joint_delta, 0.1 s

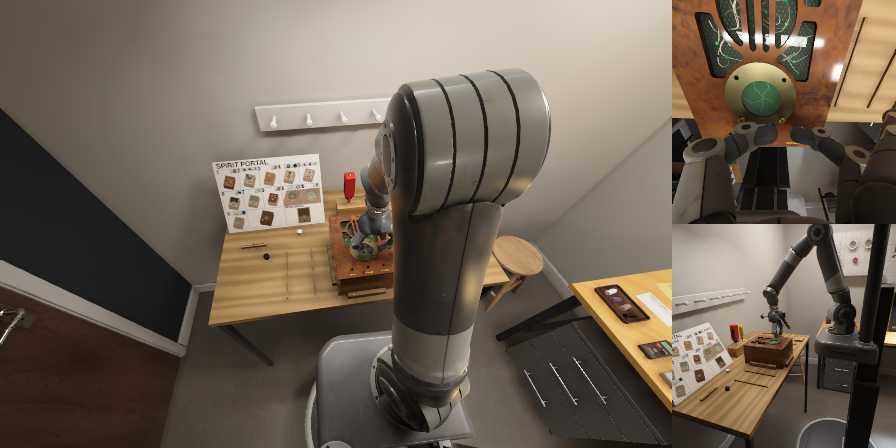R joints -28 14 -30 127 -11 56 67, 429 -20 168, -13 -6 -99, 6 -100 6, 14, tips 0 -20 158, 30 124 157, 0 18 160, -30 125 157. Torso joints 858. Base. Head -5 50. Camera 16 150 822, 63 -6 -77, -9 -100 0

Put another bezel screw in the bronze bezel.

R498494499495492514500501t500501500i500499501m500500500r500499501 B500500500 E500500
